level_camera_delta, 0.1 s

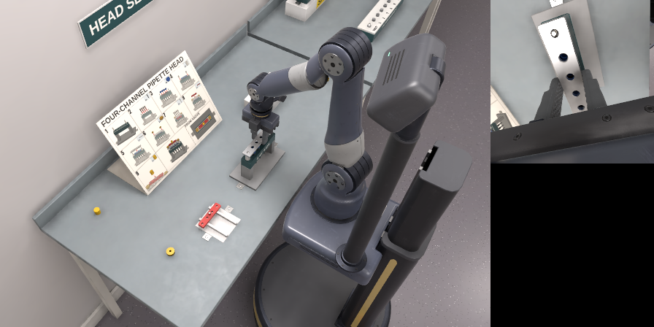R 54 1120 964, 0 100 0, 83 0 -55, 29. Base. Camera 1262, 0 79 61, 100 -1 0

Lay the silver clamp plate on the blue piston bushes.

R500508500500500500471 B500500500
